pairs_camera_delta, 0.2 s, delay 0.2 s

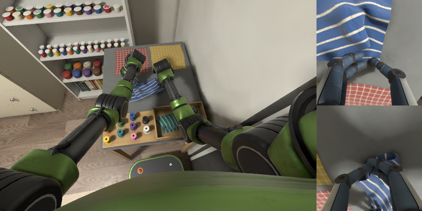R 16 -159 961, 0 45 90, 5 89 -44, 0, tips 0 -4 142, 12 5 145, -12 7 143. L -180 -145 951, 2 43 90, -99 14 -5, 12, tips 0 11 146, 12 -21 147, -12 -16 147. Base. Camera 808, 0 -44 -90

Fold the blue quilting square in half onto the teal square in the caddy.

R: position x=+0 y=+1 z=+2 rotation rx=-0.1 ry=+0.0 rz=+0.0 thumb thumb_x=+0 thumb_y=+23 thumb_z=-15 index index_x=+0 index_y=-21 index_z=-11 middle middle_x=+0 middle_y=-16 middle_z=-8 | L: position x=-1 y=+3 z=+4 rotation rx=-0.2 ry=-0.1 rz=+0.0 grip=-7 thumb thumb_x=+0 thumb_y=-7 thumb_z=+0 index index_x=+0 index_y=+0 index_z=+0 middle middle_x=+0 middle_y=+1 middle_z=+0 | base forward=+0 left=+0 turn_left=+0.0
